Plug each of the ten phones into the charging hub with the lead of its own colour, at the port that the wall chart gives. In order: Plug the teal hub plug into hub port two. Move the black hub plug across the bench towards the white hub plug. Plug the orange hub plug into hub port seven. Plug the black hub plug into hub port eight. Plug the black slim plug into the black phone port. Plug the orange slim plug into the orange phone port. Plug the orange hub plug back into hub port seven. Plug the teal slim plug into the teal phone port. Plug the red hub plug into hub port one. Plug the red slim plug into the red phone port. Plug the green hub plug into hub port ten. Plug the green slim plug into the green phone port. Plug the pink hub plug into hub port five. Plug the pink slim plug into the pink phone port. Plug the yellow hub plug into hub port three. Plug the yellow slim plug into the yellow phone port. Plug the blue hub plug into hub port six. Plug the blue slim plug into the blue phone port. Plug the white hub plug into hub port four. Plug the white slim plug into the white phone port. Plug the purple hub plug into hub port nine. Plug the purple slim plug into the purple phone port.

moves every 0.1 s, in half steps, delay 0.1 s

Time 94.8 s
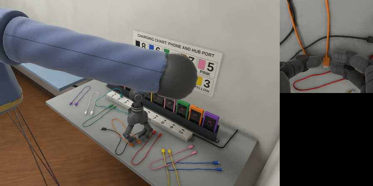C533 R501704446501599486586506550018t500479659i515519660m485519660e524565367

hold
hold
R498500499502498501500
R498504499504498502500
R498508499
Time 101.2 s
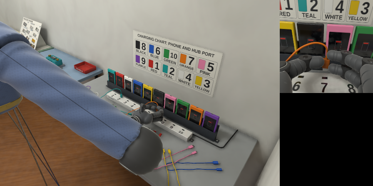C533 R529685488564515575576501435006t500484659i515510660m485515661e503605343

hold
hold
hold
R497498501
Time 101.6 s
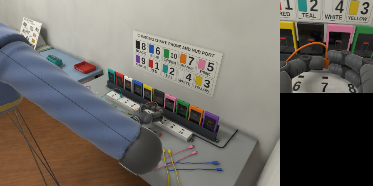C533 R529685488565514575576501435006t500484659i515510660m485515661e503606343

R496502498498498499500
R496506498499498497500
R496508498499498497500
R496510500499498497500
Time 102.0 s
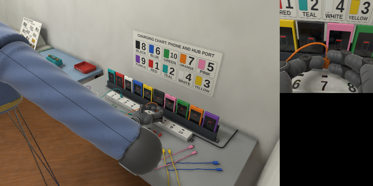C533 R529686488564514575576500435006t500484659i515510660m485515661e503606343

R496510500
R496510500498498499500
R496508500
R498506499
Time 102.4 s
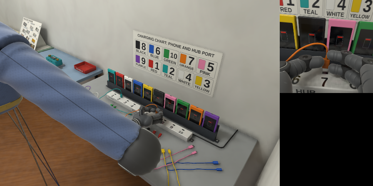C533 R529689488563514576577498436006t500484659i515510660m485515661e502607344

R497504501
R499502502
R499502502
R499502502
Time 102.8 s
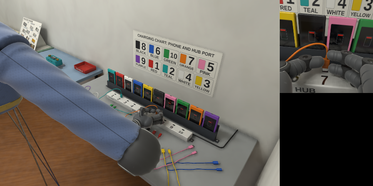C533 R529690488563514576577498436006t500484659i515510660m485515661e502608344

hold
R497498501
R497498501
R499498502
R499498502
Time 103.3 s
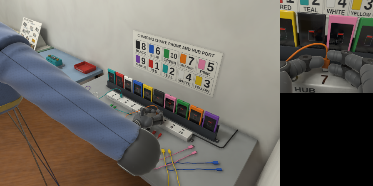C533 R529691489563514576577498436006t500484659i515510660m485515661e502609344

hold
R497498501
Rt500511494m500488494
R499500502
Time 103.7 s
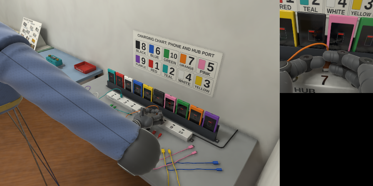C533 R530691489563514576577498436001t500486658i515502656m485517662e502609345

hold
R497496501t500510494i500498500m500486493
hold
R498496499
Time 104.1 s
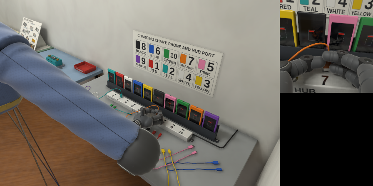C533 R530691489563515576577498436000t500487658i515501656m485517663e502609345

hold
hold
hold
R490488490
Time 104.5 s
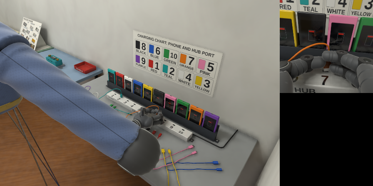C533 R530691489563514576577498436000t500487658i515501656m485517663e502609345

R478478478496498498500
R462466461481492497500t500510495m500484492
R451460452462484495500
R453466453447474493500e524382424
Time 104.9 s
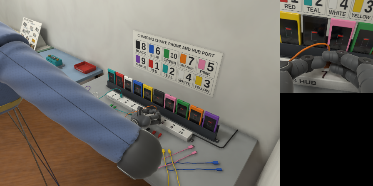C533 R525687483561520577579492439000t500489657i515501656m485518664e502604339

R457480462438468493500e523374433
R465490472438464493500e518384446
R469496478439464494500
R471498482445464497500
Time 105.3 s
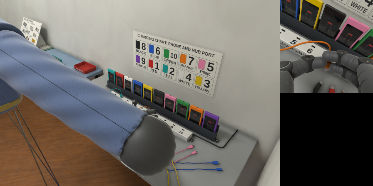C533 R516685476546549574588466467000t500489657i515501656m485518665e506582326

R474498485448464499500
R475500486449466501500
R475502488450466504500
R474504490450466504500
